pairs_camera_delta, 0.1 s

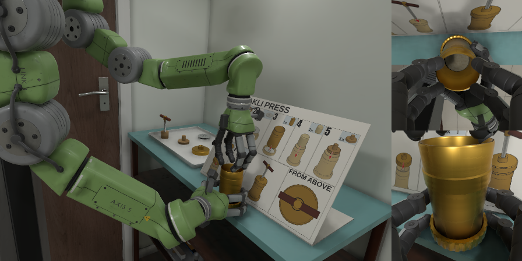R 92 172 751, 53 -5 84, 83 21 -52, 52, tips 18 -32 146, 18 36 146, -18 43 146, -18 -39 146. L 99 85 726, -5 95 30, 53 28 -80, 31, tips 19 24 146, 18 -23 146, -18 -23 147, -18 26 146. Base. Camera 411, 5 -95 -29

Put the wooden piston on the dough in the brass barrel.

R: position x=+0 y=+0 z=-1 rotation rx=+0.2 ry=+0.0 rz=+0.0 grip=-15 thumb thumb_x=+0 thumb_y=+33 thumb_z=-14 index index_x=+0 index_y=-48 index_z=-21 middle middle_x=+0 middle_y=-51 middle_z=-18 ring ring_x=+0 ring_y=+47 ring_z=-18 | L: position x=+0 y=+0 z=+0 rotation rx=-0.1 ry=+0.0 rz=+0.0 grip=+15 thumb thumb_x=+0 thumb_y=+7 thumb_z=+0 index index_x=+0 index_y=-9 index_z=+0 middle middle_x=+0 middle_y=-9 middle_z=+0 ring ring_x=+0 ring_y=+7 ring_z=+0 | base forward=+0 left=+0 turn_left=+0.0
